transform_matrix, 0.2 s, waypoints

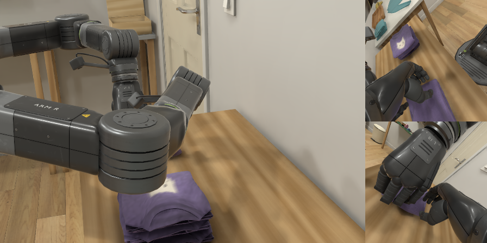R 500 -53 57, 4 25 -97, 16 95 26, 28, tips 15 25 124, 21 69 125, 4 69 125, -12 69 122, -28 71 109. L 400 -31 59, 4 25 -97, 16 95 26, 28, tips 15 -26 124, 21 -68 125, 4 -69 125, -12 -69 122, -28 -71 109. Base. Camera 147 -993 489, 36 86 -37, 91 -40 -5
right matrix: -0.986 0.160 0.045 0.500 0.166 0.953 0.255 -0.053 -0.002 0.259 -0.966 0.057; gripper: 0.028; thumb: 0.015 0.025 0.124; index: 0.021 0.069 0.125; middle: 0.004 0.069 0.125; ring: -0.012 0.069 0.122; little: -0.028 0.071 0.109
left matrix: -0.985 0.165 0.042 0.400 0.170 0.952 0.253 -0.031 0.001 0.256 -0.967 0.059; gripper: 0.028; thumb: 0.015 -0.026 0.124; index: 0.021 -0.068 0.125; middle: 0.004 -0.069 0.125; ring: -0.012 -0.069 0.122; little: -0.028 -0.071 0.109
base: 0.000 0.000 0.000

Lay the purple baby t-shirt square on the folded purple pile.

right matrix: -0.986 0.159 0.046 0.501 0.166 0.957 0.237 -0.053 -0.006 0.241 -0.970 0.053; index: 0.022 0.068 0.125; little: -0.027 0.071 0.109
left matrix: -0.985 0.166 0.038 0.399 0.170 0.954 0.246 -0.032 0.004 0.249 -0.969 0.054; thumb: 0.015 -0.025 0.124; index: 0.021 -0.069 0.125; little: -0.027 -0.071 0.109
